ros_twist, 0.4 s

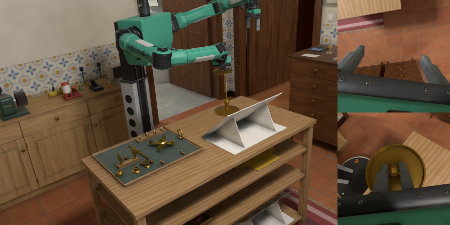R 558 69 296, -29 64 -71, 91 41 0, 21. L 623 420 483, 0 0 -100, -77 64 0, 110. Base. Camera 1444 -1738 902, -54 74 -40, 83 55 -10

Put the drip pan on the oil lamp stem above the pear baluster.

right_twist: {linear: {x: 0.023, y: 0.050, z: -0.045}, angular: {x: 0.00, y: 0.00, z: 0.00}}
right_gripper: {position: 0.000}
left_twist: {linear: {x: 0.000, y: 0.000, z: 0.000}, angular: {x: 0.00, y: 0.00, z: 0.00}}
left_gripper: {position: 0.110}
cmd_vel: {linear: {x: 0.000, y: 0.000}, angular: {z: 0.000}}
